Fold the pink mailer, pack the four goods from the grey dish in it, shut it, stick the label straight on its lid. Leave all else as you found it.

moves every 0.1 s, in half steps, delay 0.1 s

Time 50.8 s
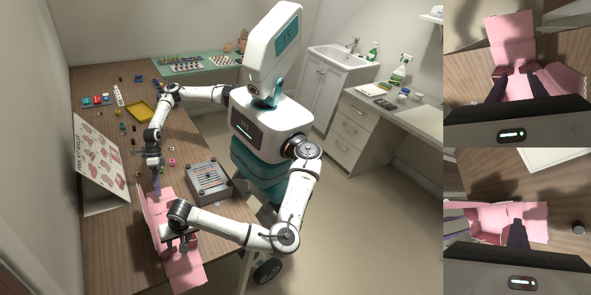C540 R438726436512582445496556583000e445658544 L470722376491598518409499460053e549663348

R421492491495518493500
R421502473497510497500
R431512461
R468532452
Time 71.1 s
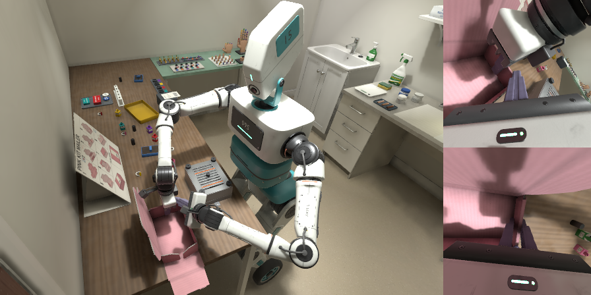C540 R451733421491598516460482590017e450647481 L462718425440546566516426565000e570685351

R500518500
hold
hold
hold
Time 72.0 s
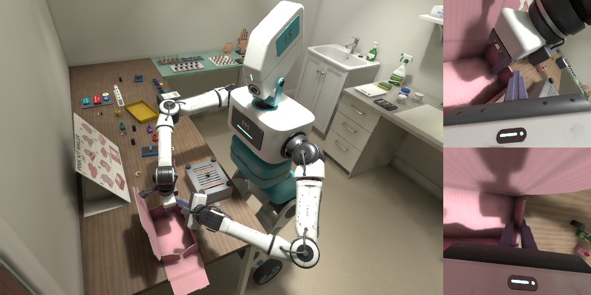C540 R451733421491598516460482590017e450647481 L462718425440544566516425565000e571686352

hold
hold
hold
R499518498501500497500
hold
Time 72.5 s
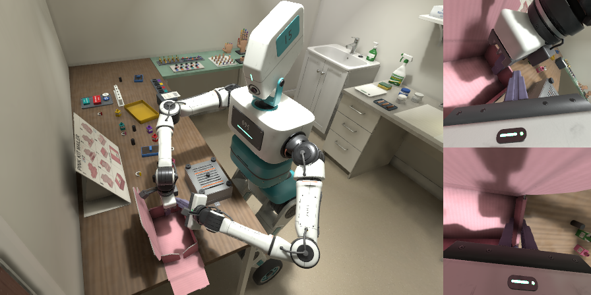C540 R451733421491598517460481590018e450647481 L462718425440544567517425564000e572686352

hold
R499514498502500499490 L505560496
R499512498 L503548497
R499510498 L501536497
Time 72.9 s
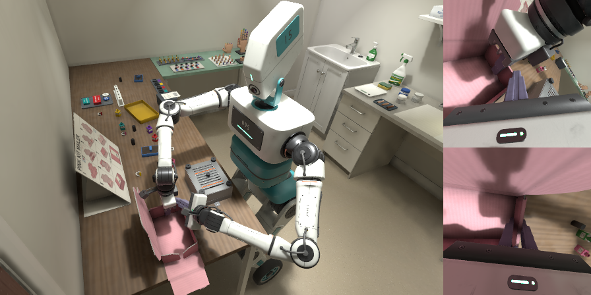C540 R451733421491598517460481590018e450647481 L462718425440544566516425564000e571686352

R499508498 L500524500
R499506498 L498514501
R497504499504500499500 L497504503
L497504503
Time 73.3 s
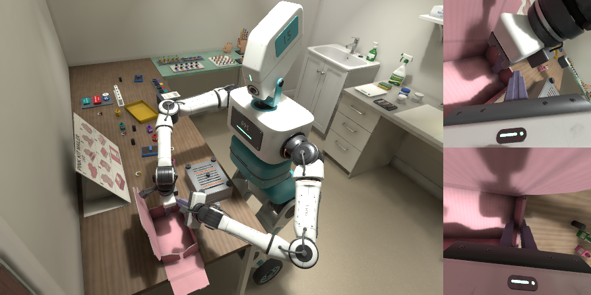C540 R451733421492598515460483590017e450647482 L462718424442549565513427567000e570684351

hold
L500506504499500498500
R503504501
hold
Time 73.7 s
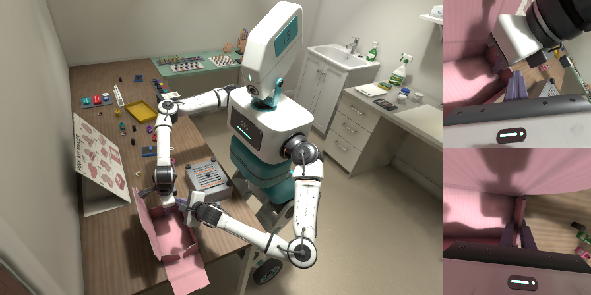C540 R451733420492599515460483590016e449647482 L461718424442550564512427568000e569683350

hold
L505496496e502490493
Re509496484 L507486486
R501504502 L511484474
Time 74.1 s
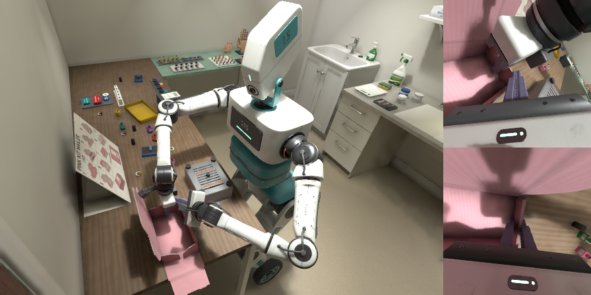C540 R451733420492599515460484590015e449647483 L462717424442551564512428568000e569682350

L512488470
L509496479
hold
hold
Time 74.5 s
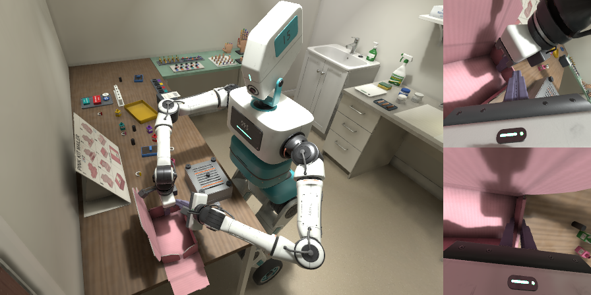C540 R451733420492599515460484590015e450646482 L464715419442551564512427568000e573680348

hold
L491502514500498500500
R499508503 L484504530
L485510527
R499508503 L491518514
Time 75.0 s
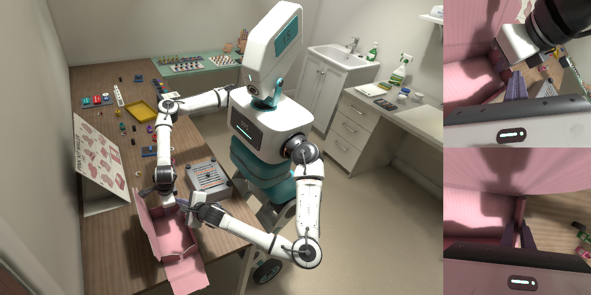C540 R451733420492599514460484590015e450646482 L462715422442550564511427568000e570681349

L498520505
R501510502 L502522499
R501508502 L504530499
R501510502 L507540497
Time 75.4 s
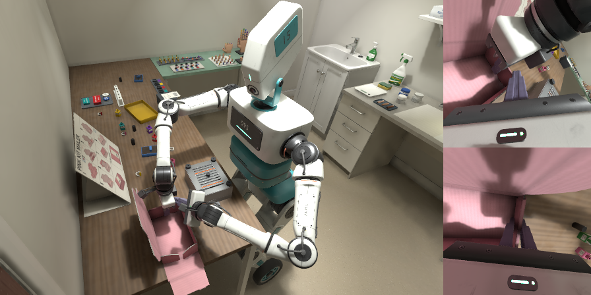C540 R451733420492599514459484590015e450646482 L461717424441550564512427568000e569682350

R501514502 L509548494
L511556496
R501516502 L510558498
hold
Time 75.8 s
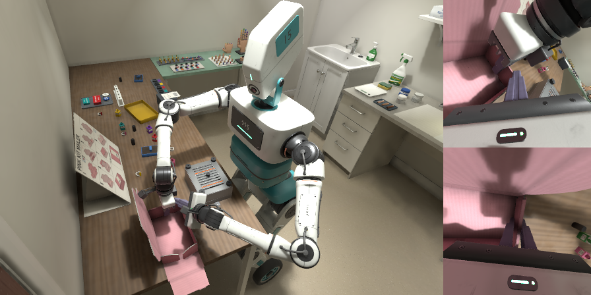C540 R451733420492599515460483590016e450646481 L461718423439546564514426566000e571684350

hold
R501514502 L507536497
R501510502 L506518493
R498508501 L507502486
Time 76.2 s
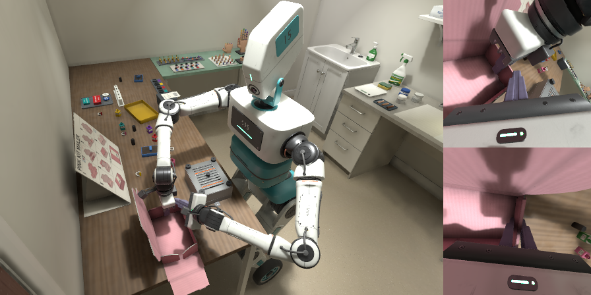C540 R451733420492599515460483590016e450646481 L461718424439546565514426566000e571684351

R498506501 L509490473
R499504503 L518480448498498494500
R500502504 L528488420499494492500
L527498416502488484500
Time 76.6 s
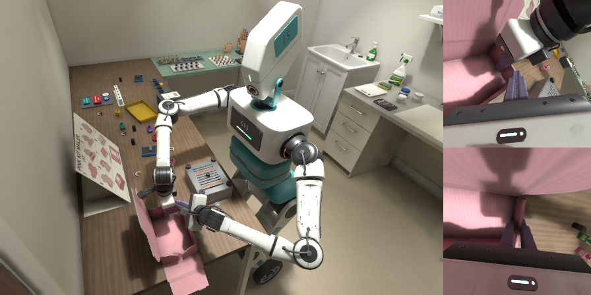C540 R450733419492599515460484590016e450646481 L464716417442551563510427568000e574680348

L518504426505482474500
L509506441505478470500
R500506504 L506506455505476470508
L505502464506476472500
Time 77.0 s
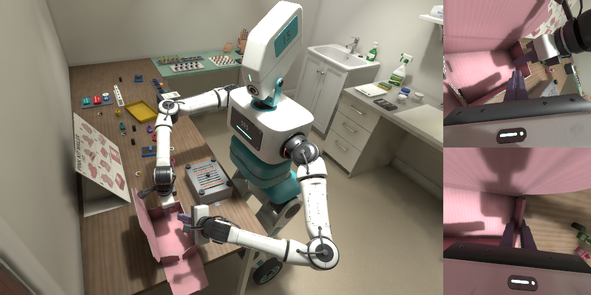C540 R450733419492599515460483590015e450646481 L469716401443559558489425565000e580674345

L503500469506476472512
L502500471504474473500
L501498476504474473505
L502498478506476472500
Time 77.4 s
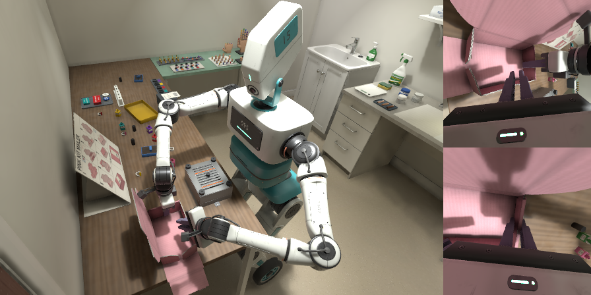C540 R450733419492599515460483590015e450646481 L469716394447568550461428557012e579670343

L502498478506476472506
L503498480504474473500
L503498480504472473506e479480495
L501498480504474473500
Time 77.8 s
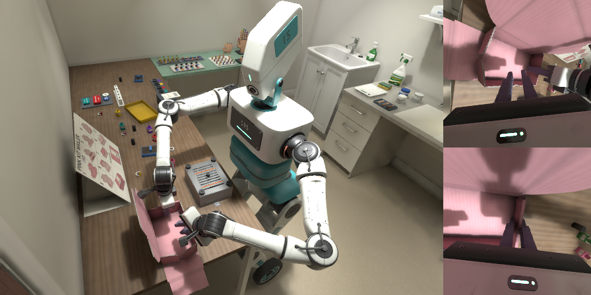C540 R450733419492599515460484590015e450646481 L470715389453577543437436544023e575667342

L501496480505474474505
L503498480503472475500
L502498478501472476505
L502498478501472476500
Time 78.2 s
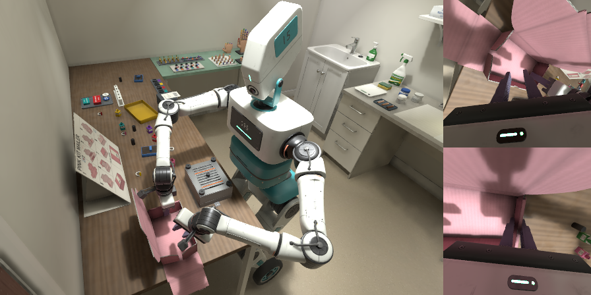C540 R450733419492599515460484590015e450646481 L471715385461584537418450527034e570663342

L503500480501470476504
L503500480501470476500
L503500480501470476504
L502500478499470477500
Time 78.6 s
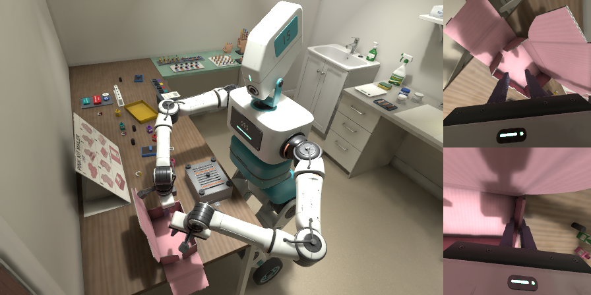C540 R450733419492599515460484590015e450646481 L471714380469590530406466507043e565661342

L503500480497470477504
L505500479498470479500
L504500477496470480507
L503500480496470478500
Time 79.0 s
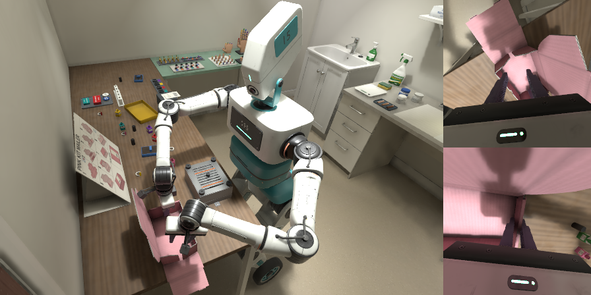C540 R450733419492599515460484590015e450646481 L472714375479595524403482484051e559658343

L501502480498470479500
L503510481497474482500
L503514486497480486500
L500510494499488492500
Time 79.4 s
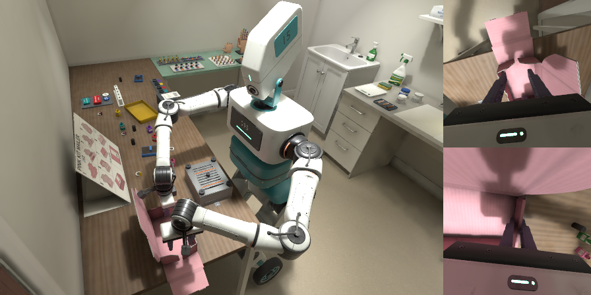C540 R450733419492599515460484590015e450646481 L473715371489598519407497463058e553657345

L500504496
hold
hold
hold
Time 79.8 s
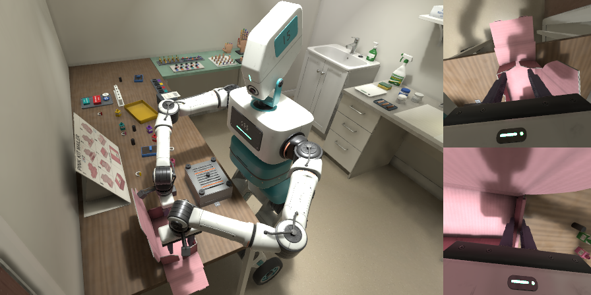C540 R450733419492599515460484590015e450646481 L473716370492598518409500458058e552657345

hold
hold
L501500502
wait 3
R500504504 L497516497
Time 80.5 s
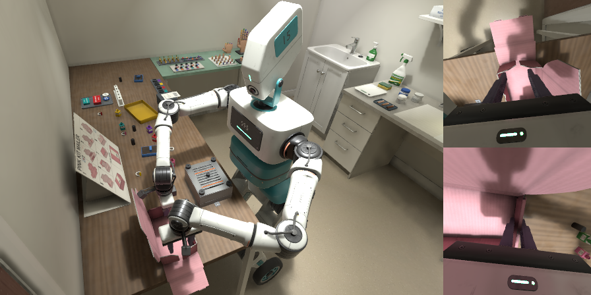C540 R450733419492599515460484590015e450646481 L473716370492598518409500458058e552657345

R501504502507502502510 L496532495
R501502502506502500505 L497530497
R501502502 L499520498
L500512500
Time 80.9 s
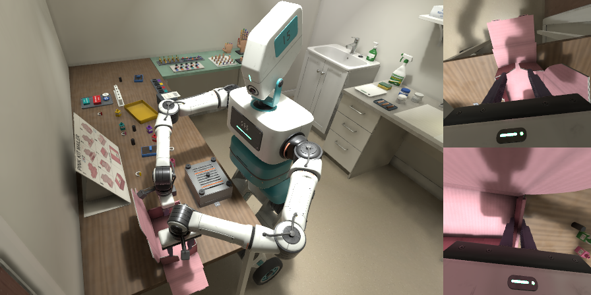C540 R450732419493599515460484590015e450646481 L472721370492598518409500458058e552658346

L500514500500498500488
R501502502503500501500 L500514500
L501516502
L501516502
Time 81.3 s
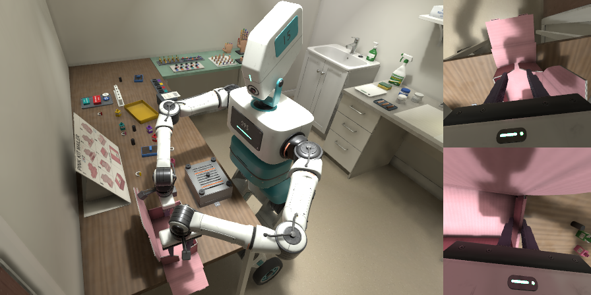C540 R451733419492598517460481590020e451646480 L472722370491598517409499458046e553659345

L501514502
L501514504
L500516504
hold
L500518504
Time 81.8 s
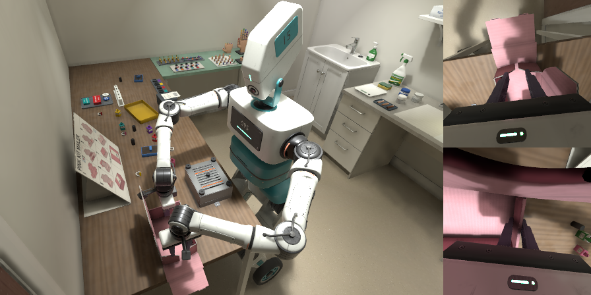C540 R451733419492598517460481590020e451646480 L472722370491598517410499457045e552659346

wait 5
R500500500
hold
hold
hold
R498502501502500499497
hold
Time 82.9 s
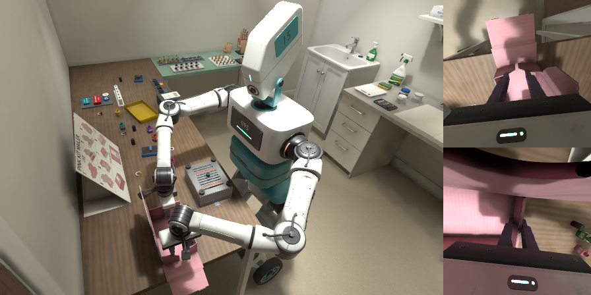C540 R451733419492598517460481590020e451646480 L472722370491598517410499457044e552659346

hold
hold
hold
R498500501500500500497
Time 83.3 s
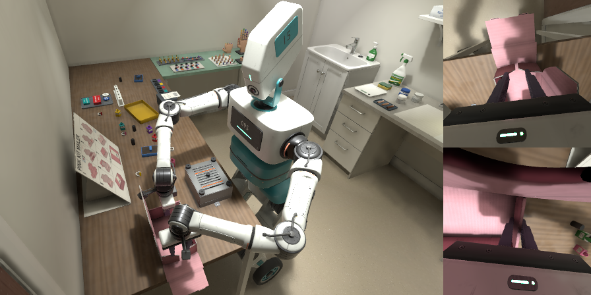C540 R451733419492598517460481590018e451646480 L472722370491598517410499457044e552659346

hold
R497502499500500500497
R497502499500500500497
R497502499503500501497
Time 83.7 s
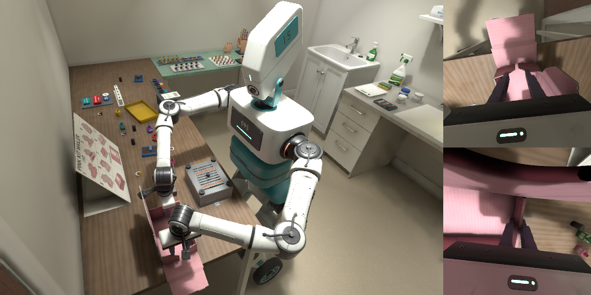C540 R451733419493598516460482590017e451646480 L472722370491598517410499457044e552659346

R498502501503500501497
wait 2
R500504500
hold
R500506500
R500508500
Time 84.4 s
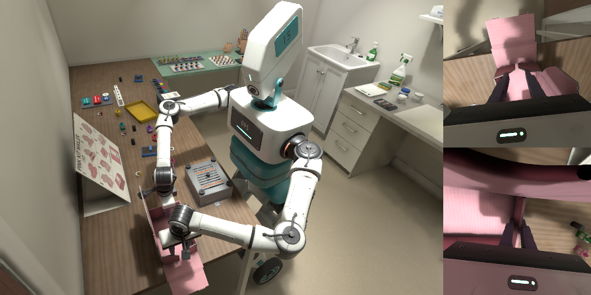C540 R451733419492598517460482590016e451646480 L472722370491598517410499457044e552659346

R500510500
R500512500
R500516500
R500518500
R500518500
R500518500
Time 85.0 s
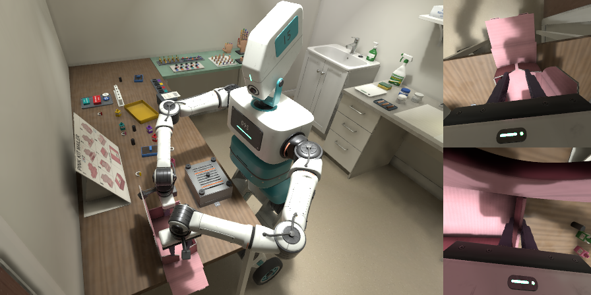C540 R451733420492598516459482590018e451647480 L472722370491598517410499457044e552659346

hold
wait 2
R500512500503500501490
hold
hold
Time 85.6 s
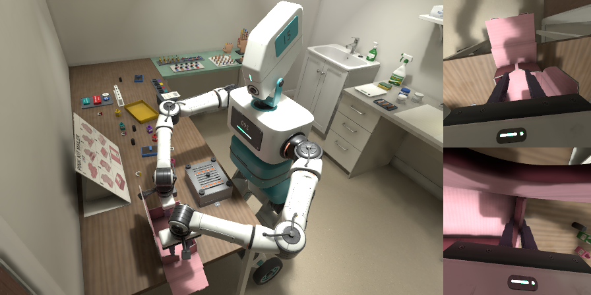C540 R451734420492598516460482590017e451647480 L472722370491598517410499457044e552659346

hold
R500516500
R500518500
R500522500507502502500
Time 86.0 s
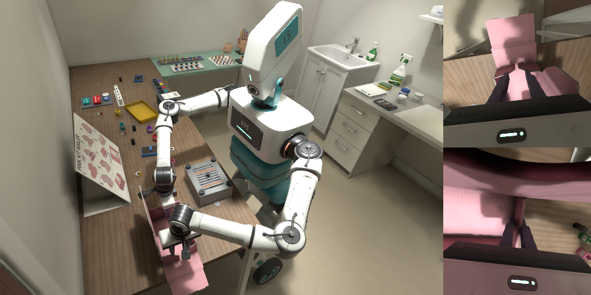C540 R451734419493599514459484590016e450647481 L472722370491598517410499457044e552659346

R500526500
R500530500
R500532500
R500532500
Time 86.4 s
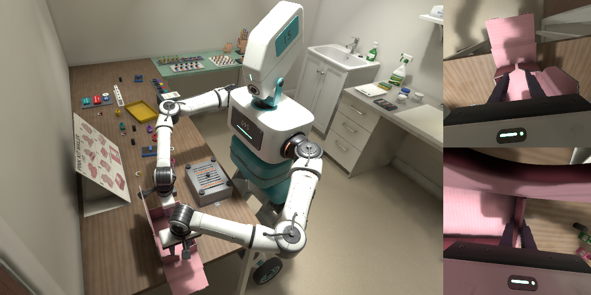C540 R451734419493599514460484590016e450647481 L472722370490598517410498457044e552659346

hold
hold
R501526502 L501496504501502497500
R502524506 L501474504502504499500
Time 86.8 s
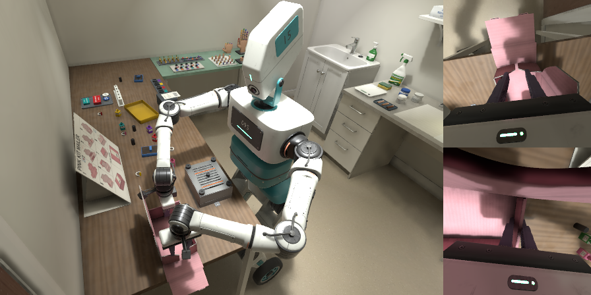C540 R451735419493599514460484590016e450648481 L472722370491598517410498457044e552659346

R503522507 L499468509503514507500
R504520509 L496472512502524516493
L496486517504530520500
L496494517504532520500
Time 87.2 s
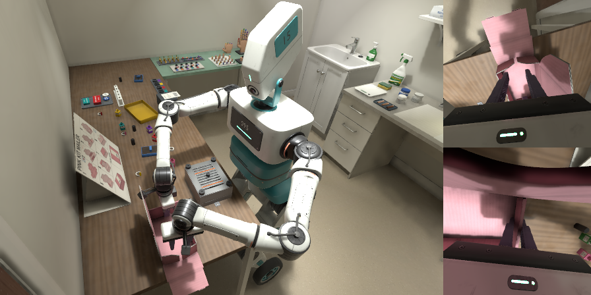C540 R451735419493599514460485590016e450647482 L472716373485597519405492470046e554658345

L496498517504530520500
L496498517504530520500
L496498517502530521500
L496498517502530521495
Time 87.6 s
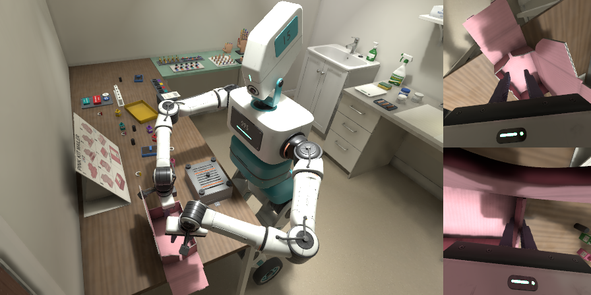C540 R451735419493599514460485590016e450647482 L471715377476593526403477492039e560660343

L496500517502530521500
L497502519501530523500
L497502519499528524500
L497502519499528524494
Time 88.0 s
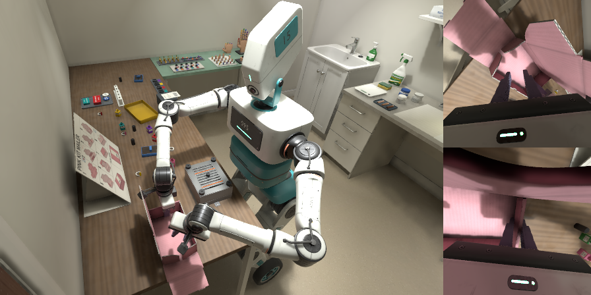C540 R451735419493599514460485590016e450647482 L471715381467588532409460514034e565662342

L497502519499528524500
L497504519499528524494
L497504519497526525500e521504498
L497504519497526525495
